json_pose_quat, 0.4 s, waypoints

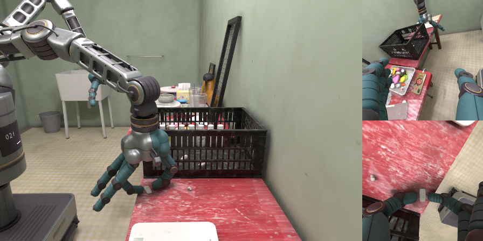R 869 -390 721, -1 7 -100, -92 -40 -1, 28, tips 0 -30 207, 37 164 207, 0 27 209, -37 164 206. L 617 217 944, 52 -72 -47, -85 -36 -38, 202, tips 0 120 232, 37 -117 234, 0 -117 234, -37 -117 234. Camera 971 -1104 1192, 2 95 -30, 100 -2 0
{"right": {"position": [0.869, -0.390, 0.721], "rotation": [0.025, -0.835, 0.549, 0.024], "gripper": 0.028, "thumb": [0.000, -0.030, 0.207], "index": [0.037, 0.164, 0.207], "middle": [0.000, 0.027, 0.209], "ring": [-0.037, 0.164, 0.206]}, "left": {"position": [0.617, 0.217, 0.944], "rotation": [0.128, 0.658, -0.550, 0.499], "gripper": 0.202, "thumb": [0.000, 0.120, 0.232], "index": [0.037, -0.117, 0.234], "middle": [0.000, -0.117, 0.234], "ring": [-0.037, -0.117, 0.234]}}

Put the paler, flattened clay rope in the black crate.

{"right": {"position": [0.869, -0.390, 0.718], "rotation": [0.026, -0.835, 0.549, 0.023], "gripper": 0.020, "thumb": [0.000, -0.025, 0.208], "index": [0.037, 0.165, 0.207], "middle": [0.000, 0.023, 0.211], "ring": [-0.037, 0.164, 0.207]}, "left": {"position": [0.617, 0.216, 0.944], "rotation": [0.127, 0.658, -0.550, 0.499]}}
